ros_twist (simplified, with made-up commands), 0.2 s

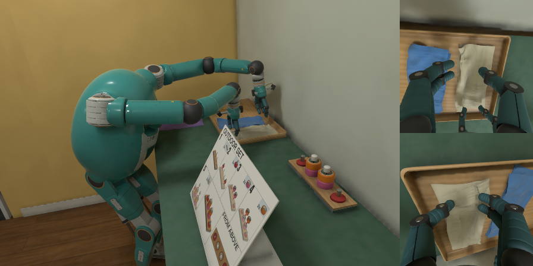R 478 220 47, -3 24 -97, -42 88 23, 44, tips 0 -31 146, 12 30 147, -12 30 147. L 615 325 101, 16 0 -99, 42 -90 7, 45, tips 0 32 146, 12 -30 147, -12 -30 147. Base. Camera 692 -1062 667, -27 86 -43, 96 25 -9

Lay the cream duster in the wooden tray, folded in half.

right_twist: {linear: {x: 0.000, y: -0.001, z: -0.034}, angular: {x: 0.00, y: 0.00, z: 0.00}}
right_gripper: {position: 0.044}
right_thumb: {thumb_x: 0.000, thumb_y: 0.000, thumb_z: 0.000}
right_index: {index_x: 0.000, index_y: 0.000, index_z: 0.000}
right_middle: {middle_x: 0.000, middle_y: 0.000, middle_z: 0.000}
left_twist: {linear: {x: 0.000, y: 0.000, z: 0.000}, angular: {x: 0.00, y: 0.00, z: 0.00}}
left_gripper: {position: 0.045}
left_thumb: {thumb_x: 0.000, thumb_y: 0.000, thumb_z: 0.000}
left_index: {index_x: 0.000, index_y: 0.000, index_z: 0.000}
left_middle: {middle_x: 0.000, middle_y: 0.000, middle_z: 0.000}
cmd_vel: {linear: {x: 0.000, y: 0.000}, angular: {z: 0.00}}
